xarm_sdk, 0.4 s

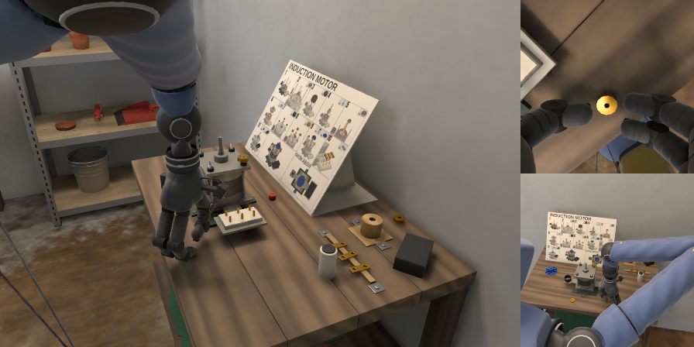R 558 -213 27, -1 0 -100, -65 -76 1, 30, tips 0 -27 159, 15 26 160, -15 26 160. Base. Camera 481 -882 542, 28 84 -47, 95 -31 0
arm.set_servo_cartesian([557.6, -212.5, 26.9, 179.5, 0.1, -40.6])
arm.set_gripper_position(165)
arm.move_thumb(0.0, -26.6, 159.0)
arm.move_index(15.2, 25.5, 160.0)
arm.move_middle(-15.2, 25.5, 160.5)
base.move(0.0, 0.0, 0.0)

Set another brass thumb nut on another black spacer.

arm.set_servo_cartesian([557.2, -213.0, 10.4, 179.6, 0.0, -40.6])
arm.set_gripper_position(101)
arm.move_thumb(0.0, -22.5, 158.1)
arm.move_index(15.2, 17.7, 160.0)
arm.move_middle(-15.2, 16.1, 159.5)
base.move(0.1, 0.1, 0.0)
